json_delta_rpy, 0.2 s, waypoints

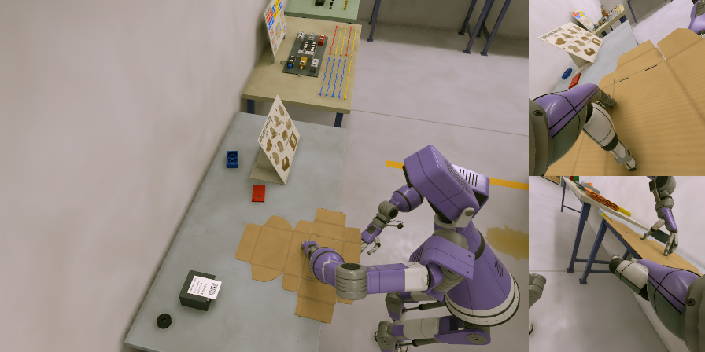R 309 -101 716, -5 20 -98, 49 86 15, 42, tips 57 91 68, 27 143 97, 5 153 102, -17 146 96. L 513 104 794, 2 -2 -100, -54 84 -3, 96, tips 15 13 123, 21 -104 125, 5 -107 125, -12 -107 122. Base. Camera 327 1020 2202, 30 -64 -71, -90 -44 2

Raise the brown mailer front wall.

{"right": {"position": {"x": 1.5, "y": 0.1, "z": 0.7}, "grip": 0.45, "thumb": {"thumb_x": -1.5, "thumb_y": -1.0, "thumb_z": 0.0}, "index": {"index_x": 0.1, "index_y": 0.6, "index_z": -0.5}, "middle": {"middle_x": 0.5, "middle_y": 2.0, "middle_z": -2.3}, "ring": {"ring_x": -0.5, "ring_y": -0.4, "ring_z": 1.2}}, "left": {"position": {"x": -2.5, "y": 3.1, "z": -11.2}, "rotation": {"roll": 0.5, "pitch": 0.8, "yaw": 0.0}, "thumb": {"thumb_x": -0.1, "thumb_y": -1.2, "thumb_z": 0.4}, "index": {"index_x": 0.0, "index_y": -1.4, "index_z": -0.8}, "middle": {"middle_x": -0.8, "middle_y": -0.1, "middle_z": 1.0}}, "base": {"forward": 0.0, "left": -0.1, "turn_left": 0.0}}
